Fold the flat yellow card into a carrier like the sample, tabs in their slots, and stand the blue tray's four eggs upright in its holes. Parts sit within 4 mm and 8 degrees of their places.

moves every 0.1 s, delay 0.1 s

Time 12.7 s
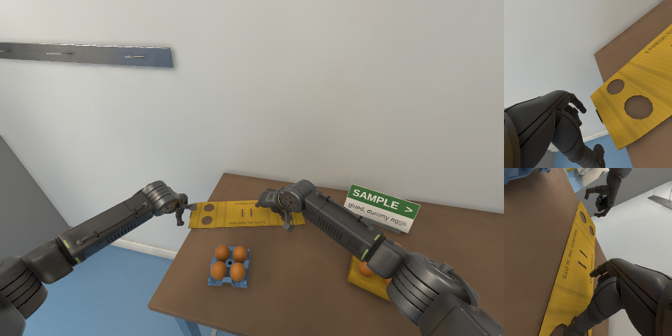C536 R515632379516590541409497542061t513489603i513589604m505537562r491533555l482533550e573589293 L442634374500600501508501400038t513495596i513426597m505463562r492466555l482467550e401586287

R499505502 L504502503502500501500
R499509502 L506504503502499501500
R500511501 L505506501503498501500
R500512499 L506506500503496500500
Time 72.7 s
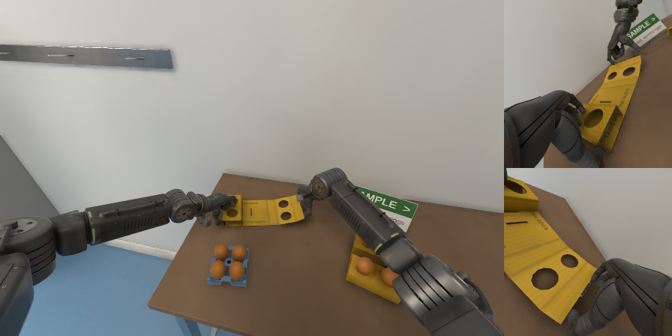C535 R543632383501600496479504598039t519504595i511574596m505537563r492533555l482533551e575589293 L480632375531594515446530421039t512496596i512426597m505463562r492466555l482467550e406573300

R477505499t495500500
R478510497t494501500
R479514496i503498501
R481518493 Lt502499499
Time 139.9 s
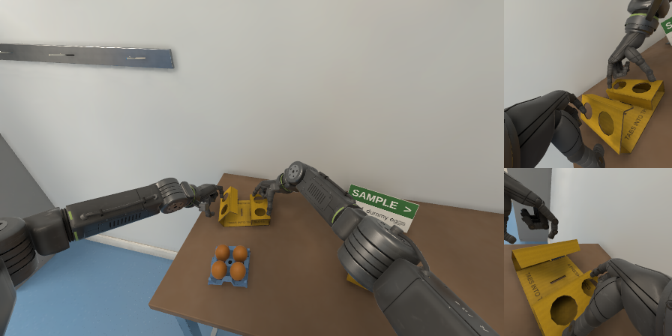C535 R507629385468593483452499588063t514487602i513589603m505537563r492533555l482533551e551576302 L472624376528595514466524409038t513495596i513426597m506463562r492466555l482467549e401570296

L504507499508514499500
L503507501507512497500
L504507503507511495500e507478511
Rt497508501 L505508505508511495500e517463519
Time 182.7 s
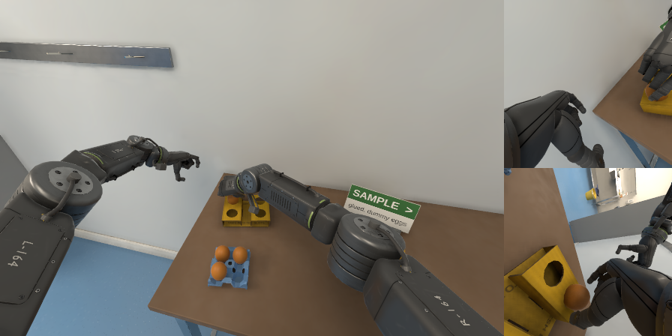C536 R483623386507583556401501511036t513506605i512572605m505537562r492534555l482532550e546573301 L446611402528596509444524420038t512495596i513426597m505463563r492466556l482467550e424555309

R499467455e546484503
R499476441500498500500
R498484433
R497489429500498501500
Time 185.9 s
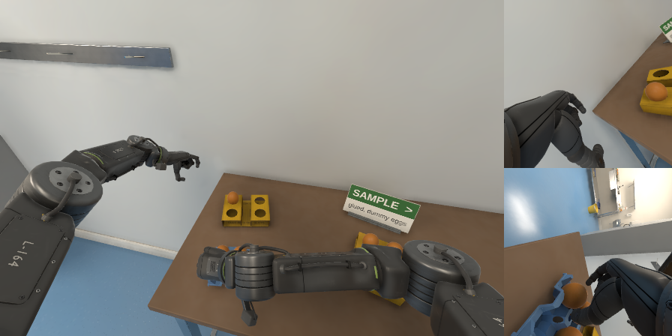C536 R479623322503582557400500506029t513510605i513567605m505537562r492534555l482533550e575583295 L445611402528596509444524420038t512495596i513426597m505463563r492466556l482467550e424555310

hold
hold
R501500499t500502500i500497500
Rt500508500i500495500
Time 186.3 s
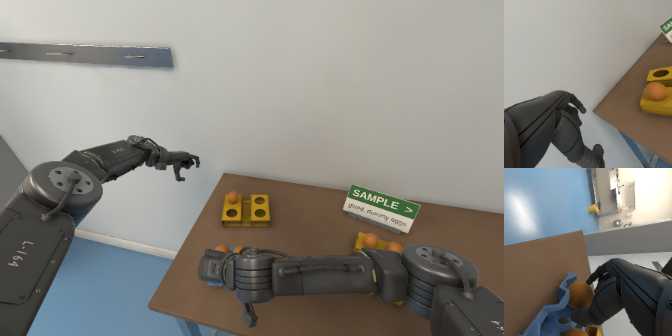C536 R479626323503582557400500506031t513510605i513569605m505537563r492534556l482533550e575585294 L445611402528596509444524420038t512495596i513426597m505463563r492466556l482467550e424555310

Rt500510500
Rt500505500i500495500
Rt500499500i500498500
Rt500504499i500495499m500500499r500500499
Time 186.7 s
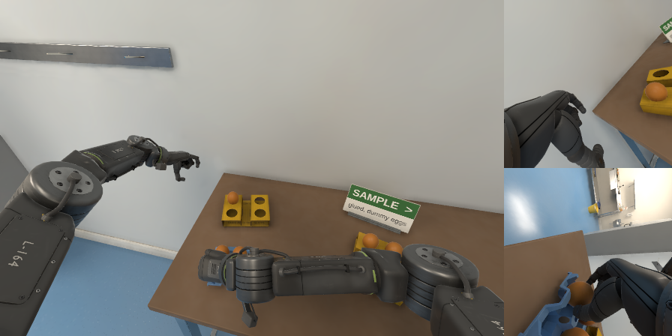C536 R479626323503582557400500506022t513516605i513564605m505537563r492534556l482533550e575585294 L445611402528596509444524420038t512495596i513426597m505463563r492466556l482467550e424555310

Rt501510498i501491499m500500497r500500498l500500498
Rt501513497i501488498r500500497
Rm500500497
Rt501513498i501487498m500500497r500500498l501500498
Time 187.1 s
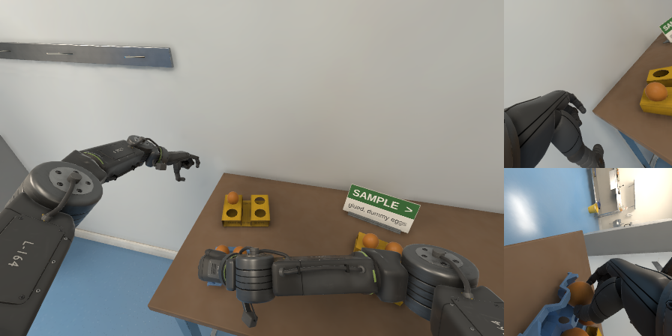C536 R479626323503582557400500506021t513517604i513563605m505537560r492534554l482533548e575585294 L445611402528596509444524420038t512495596i513426597m505463563r492466556l482467550e424555310

Rt501512498r500500498
Rm500500497r500500498l501500498
hold
Rm500500498r500500498l500500498
Rm500500498r500500498
R501495499
R501487499m500501498r500501498l500501498
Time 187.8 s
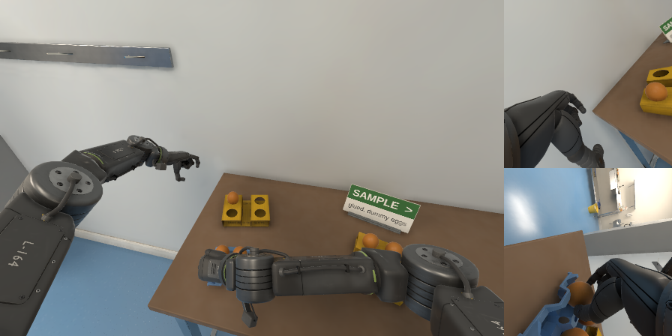C536 R479626323503582557400500506020t512517604i513563606m505537555r492533550l482533545e575585294 L445611402528596509444524420038t512495596i513426597m505463563r492466556l482467550e424555310

R501476499
R501464499
R504460507500501500500
R510462522500504500500r500501499l500501499
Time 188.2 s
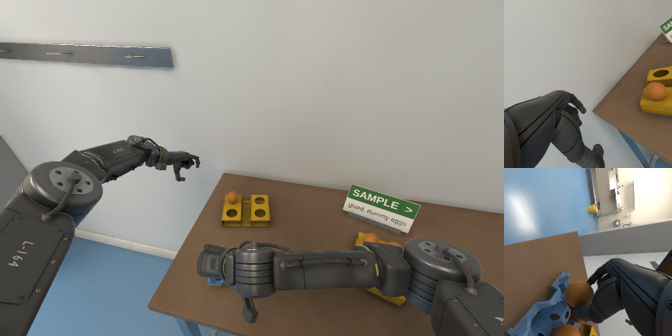C536 R479620323503582557400500506021t513517604i513563606m505538553r492534548l482534543e575582296 L445611402528596509444524420038t512495596i513426597m505463563r492466556l482467550e424555310

R517471538500508500500e507475506
R523479551500511500500
R526486558500512500500
R527490562501512500500
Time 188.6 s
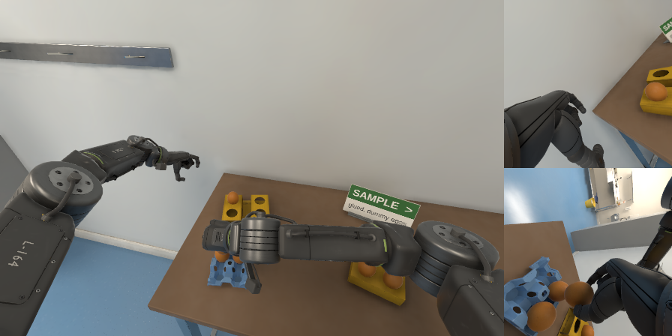C536 R483610333507582557401500513021t513517604i513563606m505538553r492535547l482535542e577574298 L445611402528596509444524420038t512495596i513426597m505463563r492466556l482467550e424555310

R528494563501512500500
R528497563501513500500
R528501563501513500500
R528505563501513500500e488494505
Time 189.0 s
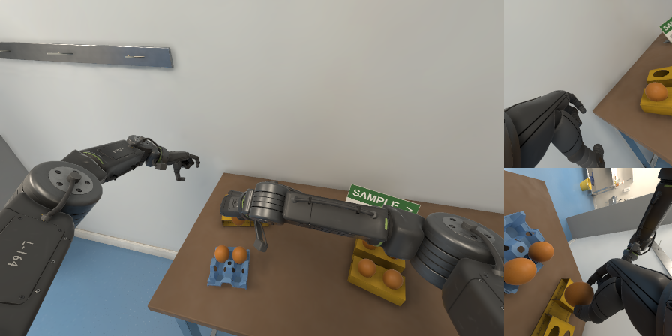C536 R492607354515582555403500526021t513517604i513563606m505538553r492535547l482535542e578570298 L445611402528596509444524420038t512495596i513426597m505463563r492466556l482467550e424555310

R527510561501512500500e482499506
R526515559501512500500e478501506
R523518552501511500500
R520519544501509500500
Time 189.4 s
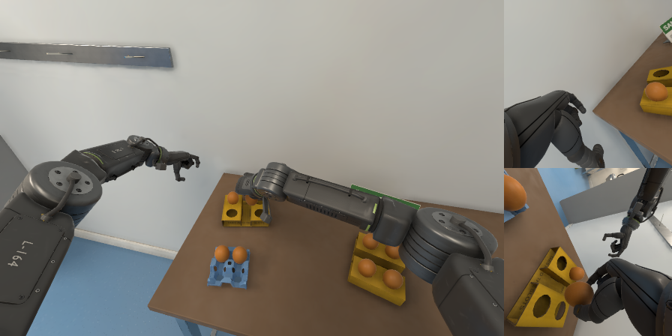C536 R500610374523582552408500539021t513517604i513563606m505538553r492535547l482535542e573569300 L445611402528596509444524420038t512495596i513426597m505463563r492466556l482467550e424555310

R515515531501506500500
R509509517
hold
R501501500501501500500
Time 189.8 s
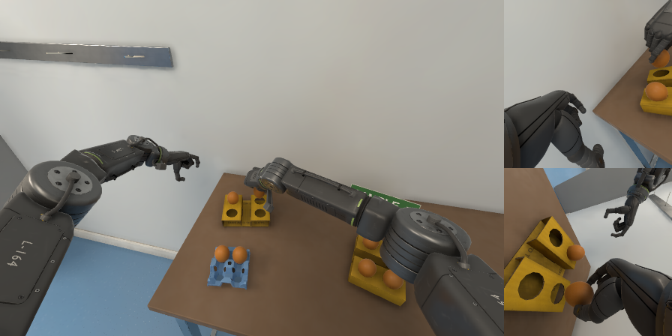C536 R506615387527582550412500547021t513517604i513563606m505538553r492535547l482535542e567571301 L445611402528596509444524420038t512495596i513426597m505463563r492466556l482467550e424555309

hold
hold
hold
R501499498
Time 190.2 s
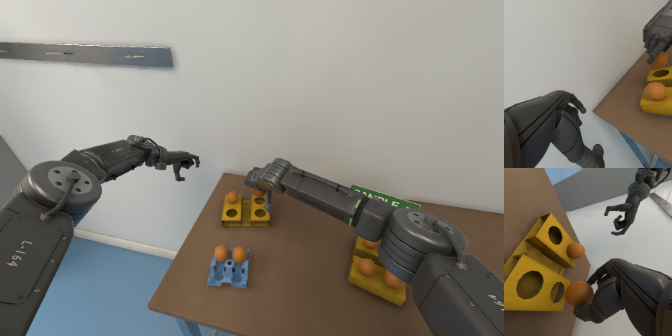C536 R506616387527582551412500548021t513517604i513563606m505538553r492535547l482535542e566571301 L445611402528596509444524420038t512495596i513426597m505463563r492466556l482467550e424555310

hold
R502503499499500501500
R502509499498500503500
R503515499497500504500
R502518499
R502518499499500502500
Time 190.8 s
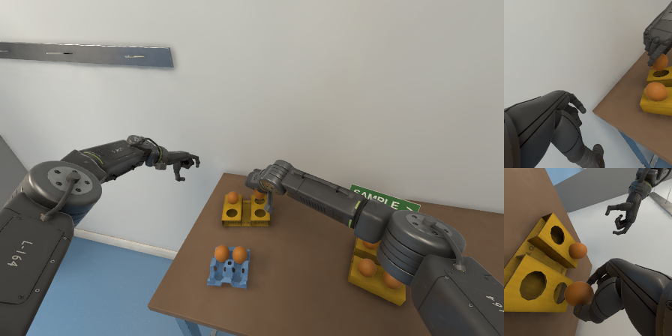C536 R506617387526583550412499548021t513517604i513563606m505538553r492535547l482535542e566572301 L445611402528596509444524420038t512495596i513426597m505463563r492466556l482467550e424555310

R501515499
R501511498500500501500
hold
R501502498t500506499i501493499
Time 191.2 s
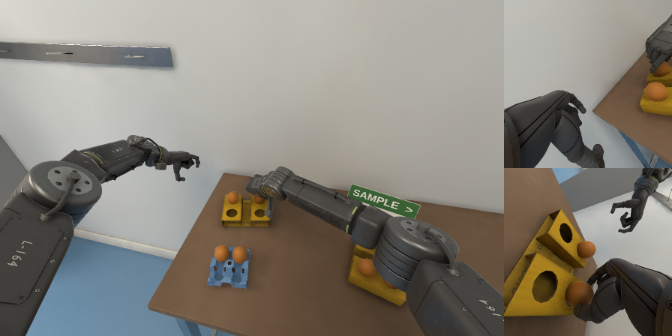C536 R506624387524584548412498548021t513517604i513563606m505538553r492535547l482535542e565575300 L445611402528596509444524420038t512495596i513426597m505463563r492466556l482467550e424555309

Rt501500500i500499500
Rt500499500i500501500
Rt500499500i500502500
Rt500498500i500502500
Rt500498500i500503500
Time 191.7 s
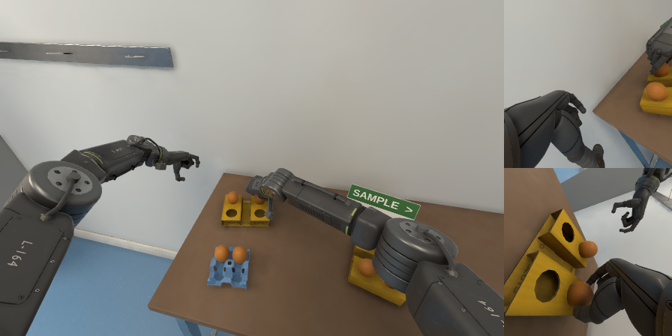C536 R506624387524584548412498548025t513514605i513565606m505538553r492535547l482535542e565575300 L445611402528596509444524420038t512495596i513426597m505463563r492466556l482467550e424555310

Rt500492500i500507500m500499503r500499503l500499503
Rm500500505l500499502
Rm500500505r500499506l501498505
Rm500500505l500500503
Rm500499504l500500503
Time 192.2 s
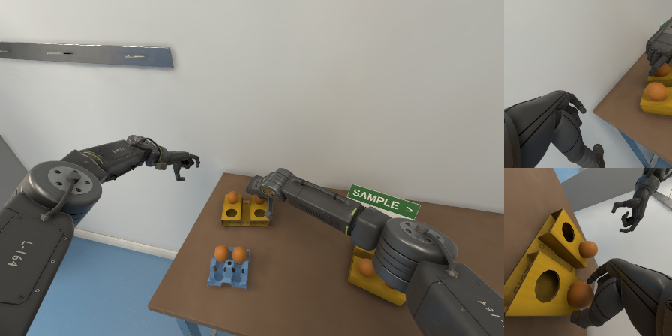C536 R506624387524584548412498548035t513507605i513571606m505538557r492534551l482534545e565575300 L445611402528596509444524420038t512495596i513426597m505463563r492466556l482467550e424555310

Rm500499503r500500502l500500501
Rl500500501
Rm500500501r500500502l500499502
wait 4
R501499498
hold
hold
R501483498i500501500
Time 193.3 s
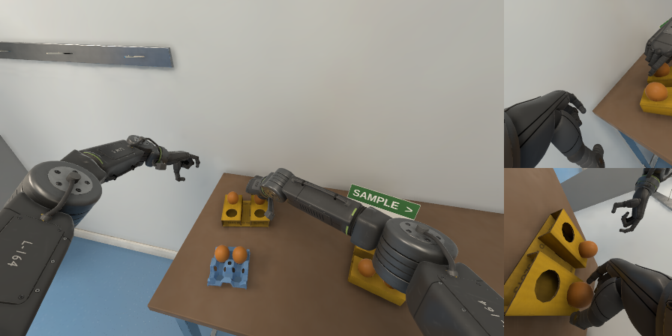C536 R506624387524584548412498548035t513506605i513572606m505537562r492534556l482533550e565575300 L445611402528596509444524420038t512495596i513426597m505463563r492466556l482467550e424555310

R501467496500499500500
R499458488500494500500
R497461478500487500500e523481500
R495470469501481500500
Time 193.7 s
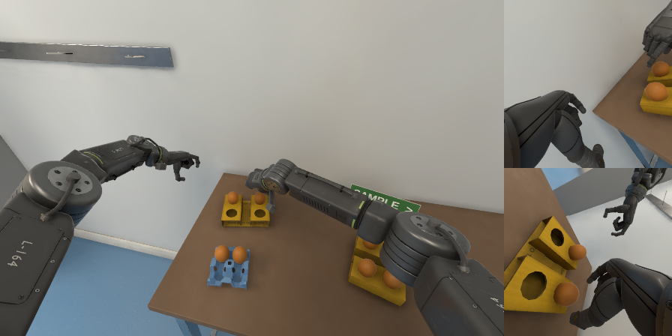C536 R506615386522584549411498545036t513506605i513572606m505537562r492534556l482533550e567572300 L445611402528596509444524420038t512495596i513426597m505463563r492466556l482467550e424555309

R494479463501478500500
R494486460501476500500
R494490459500475500500
R493493459500474499500
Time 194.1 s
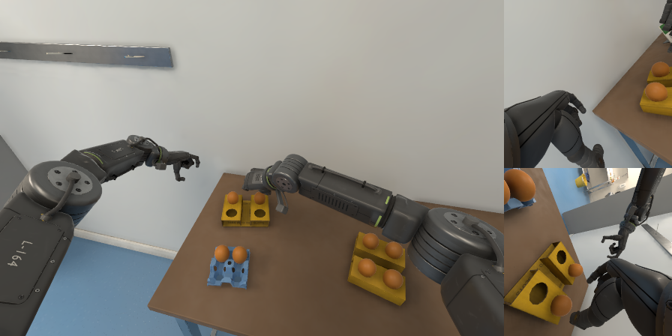C536 R503608375510583554402498522036t513506605i513573606m505537562r492534556l482533550e577568299 L445611402528596509444524420038t512495596i513426597m505463563r492466556l482467550e424555310

R493495459500474499500
R493497459500475500500
R493499459500475500500
R492501460501475500500
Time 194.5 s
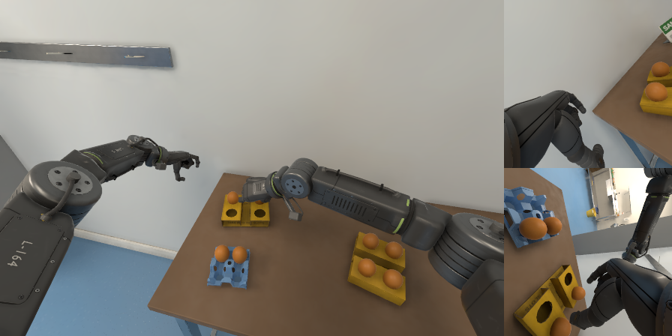C536 R501607362495583556400498494036t513506605i513573606m505537562r492534556l482533550e584568296 L445611402528596509444524420038t512495596i513426597m505463563r492466556l482467550e424555310

R493503460501474500500
R492505460501474500500e508506494
R492508460500474500500e505508495
R492510460500475500500
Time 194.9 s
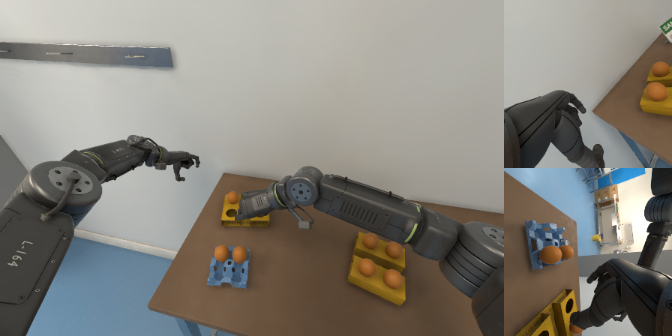C536 R498608349480582553406499466036t513506605i513573606m505537562r492534556l482533550e588571294 L445611402528596509444524420038t512495596i513426597m505463563r492466556l482467550e424555310

R492513461500475500500
R493516462500476500500
R494516466501478500500
R496512476500484500500
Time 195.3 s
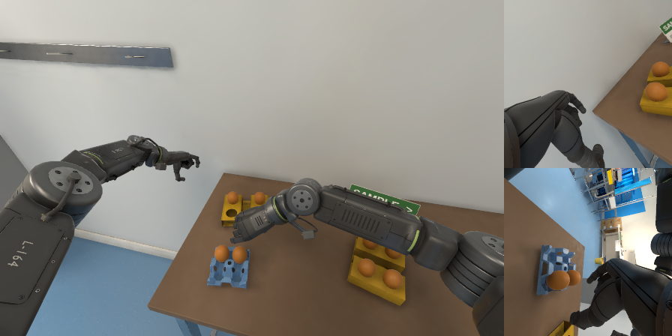C536 R495612337467582546419500442036t513506605i513573606m505537562r492534556l482533550e589574292 L445611402528596509444524420038t512495596i513426597m505463563r492466556l482467550e424555310

R498506486
hold
hold
hold
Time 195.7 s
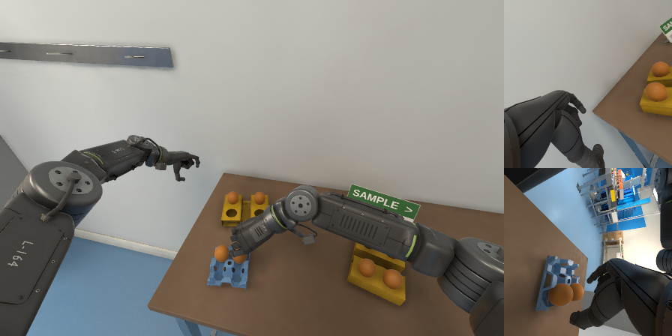C536 R494614332462582542426500433036t513506605i513573606m505537562r492534556l482533550e589577291 L445611402528596509444524420038t512495596i513426597m505463563r492466556l482467550e424555310

hold
hold
R500500499
R500500500
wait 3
R499508499501500500500
R497517500t500502500i500499500
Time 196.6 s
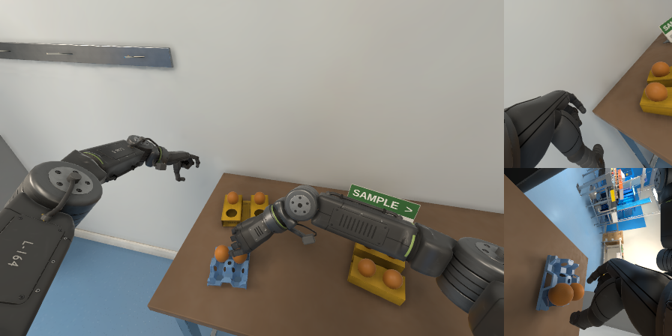C536 R494615333462582542425500433036t513506605i513573606m505537562r492534556l482533550e588577292 L445611402528596509444524420038t512495596i513426597m505463563r492466556l482467550e424555310

R496524501
R496525502t500507500i500494500m500500499r500500499l501500499
R497522501t500502500i500497500m500500501r499500500l501500500
R498518501t500503500i500497500m500500501
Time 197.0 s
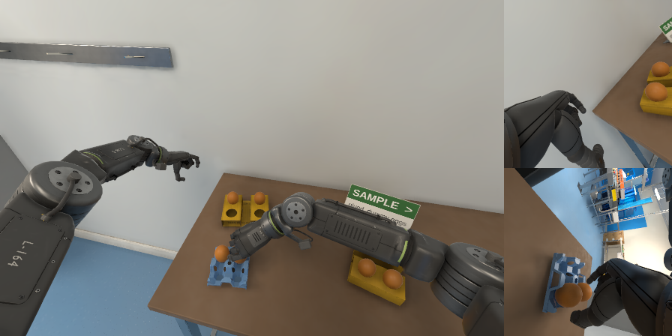C536 R492621333462582543426500433032t513509605i513571606m505537562r492534556l482533550e587581291 L445611402528596509444524420038t512495596i513426597m505463563r492466556l482467550e424555310

R499511500t500499500i500501500
hold
hold
Rt500502500i500497500
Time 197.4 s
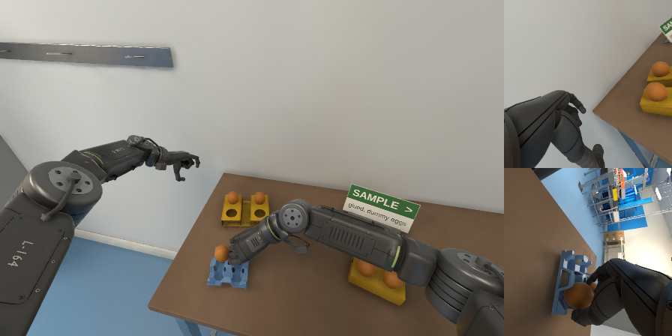C536 R492626334462582543426500433030t513510605i513569606m505537563r491534556l482533550e585583291 L445611402528596509444524420038t512495596i513426597m505463563r492466556l482467550e424555310

Rt500508500i500491500
Rt500503500i500498500m500500499
Rt500509499i500493499m500500498r500500498l500500499
Rt501511498i501491498m500500497l500500498
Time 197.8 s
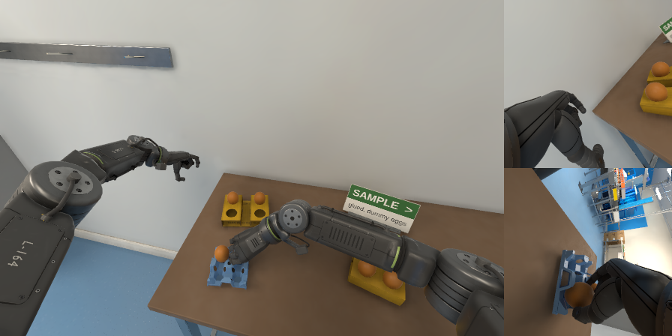C536 R492626334462582543426500433024t513514605i513564606m505537563r491534556l482533550e585583291 L445611402528596509444524420038t512495596i513426597m505463563r492466556l482467550e424555310

Rt501507499i501495499m500500497r500500497
Rt501507499i501494499m500500497l501500498
Rt500507499i500493499m500500497r500500498l501500498
Rr500500498
Rt500508499m500500497r500500498l500500498
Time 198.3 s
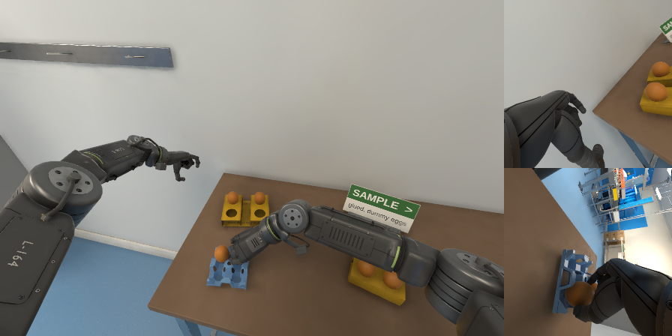C536 R492626334462582543425500433021t513516604i513563605m505537558r491533552l482533547e585583291 L445611402528596509444524420038t512495596i513426597m505463563r492466556l482467550e424555310

Ri501492499r500500498
Rm500500498r500501498l500501498
Rm500501498r500501498
R501495499t500509499e501494502
R501487499i501491499r500501498l500501499
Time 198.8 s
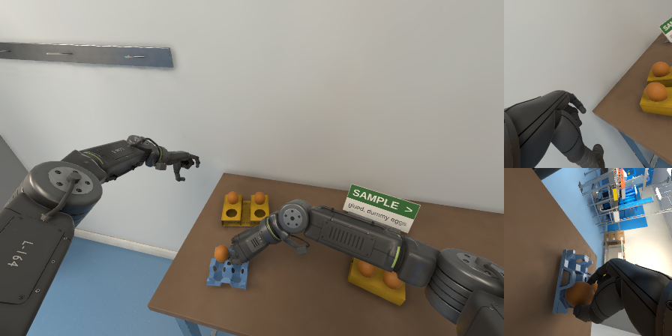C536 R492626334462582543426500433021t513516604i512563605m505537554r492534549l482534544e585583291 L445611402528596509444524420038t512495596i513426597m505463563r492466556l482467550e424555310

R500475499t500509498m500500499
R500462499501501500500l500501499
R498457506501504500500t500510498i501490498r500501499
R496461517500511500500
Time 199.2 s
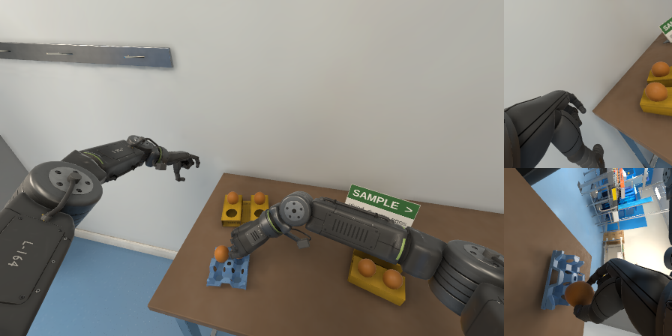C536 R492618334462582543425501434021t512517604i512563605m505538553r492535548l482535543e586579292 L445611402528596509444524420038t512495596i513426597m505463563r492466556l482467550e424555310

R493470528500517500500t501511498i502489498r500501499
R491479535500522500500t501512498i502488498
R490486538500524500500
R489491539500525500500e480486512
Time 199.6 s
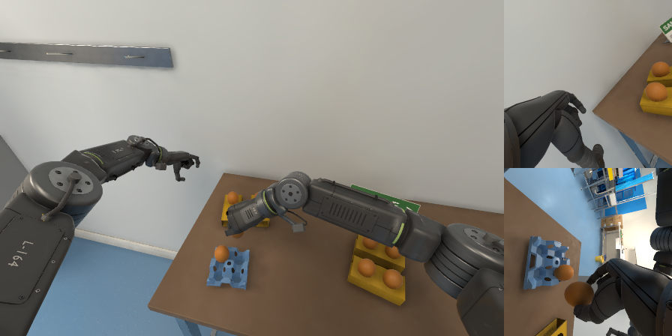C536 R490609343471582549414501449021t512517604i513563605m505538553r492536547l482535543e584573295 L445611402528596509444524420038t512495596i513426597m505463563r492466556l482467550e424555310

R490496540501525500500e477487512
R489500540501525500500e474490511
R489506540501525501500e471495510
R489512540501525501500
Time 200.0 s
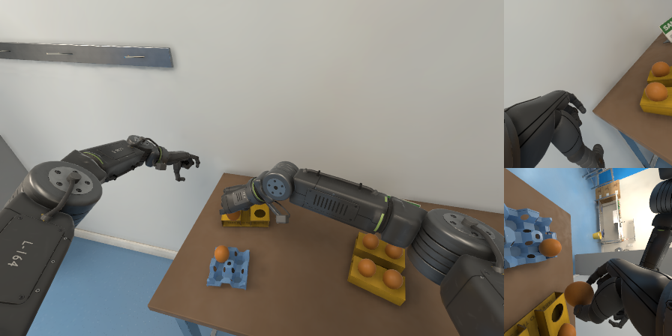C536 R486608357486582555403501474021t512517604i513563605m505538553r492536547l482535543e577569299 L445611402528596509444524420038t512495596i513426597m505463563r492466556l482467550e424555310

R490518539501524500500
R492522535501522500500
R494519526501517500500
R497513515
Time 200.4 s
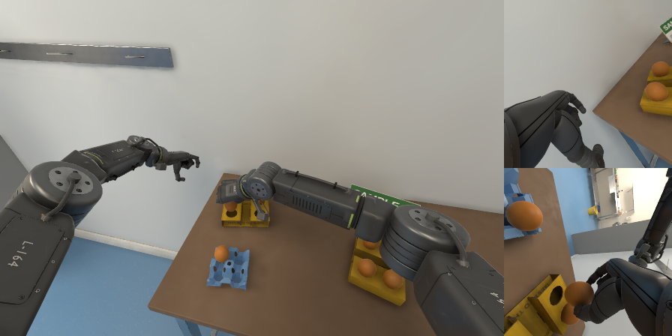C536 R483613370501582557400500500021t512517604i513563605m505538553r492536547l482535543e566569301 L445611402528596509444524420038t512495596i513426597m505463563r492466556l482467550e424555310

R499506506501505500500
hold
hold
R501499498
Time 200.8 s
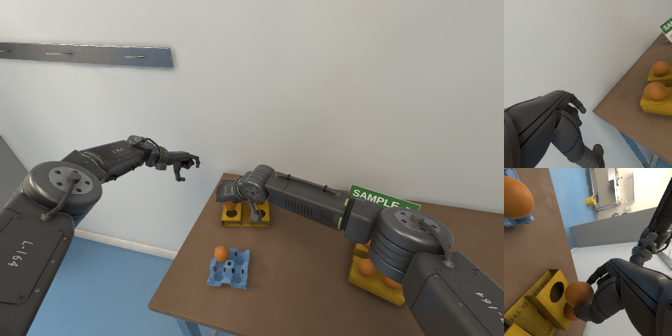C536 R483616373504582557400500507021t512517604i513563605m505538553r492536547l482535543e562571302 L445611402528596509444524420038t512495596i513426597m505463563r492466556l482467550e424555310

hold
R501500498
R502506499499500500500
R502513500498500500500t502512498i500488498
R501518500497500500500
R501520500
